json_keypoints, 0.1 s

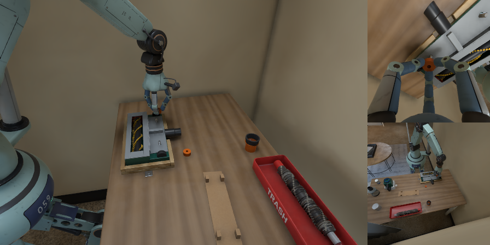R 382 279 98, 0 -1 -100, -91 -42 0, 21, tips 0 -17 146, 17 10 146, -16 10 146. Base. Camera 455 -423 517, 3 82 -57, 100 -4 -1
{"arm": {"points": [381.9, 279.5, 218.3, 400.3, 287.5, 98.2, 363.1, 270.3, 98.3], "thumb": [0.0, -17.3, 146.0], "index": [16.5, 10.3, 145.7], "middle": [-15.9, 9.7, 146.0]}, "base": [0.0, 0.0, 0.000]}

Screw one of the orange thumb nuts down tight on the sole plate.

{"arm": {"points": [375.4, 276.5, 218.5, 385.4, 281.8, 98.3, 362.5, 269.5, 98.7], "thumb": [0.0, -1.9, 138.2], "index": [-2.2, -1.2, 134.5], "middle": [2.9, -2.0, 134.6]}}
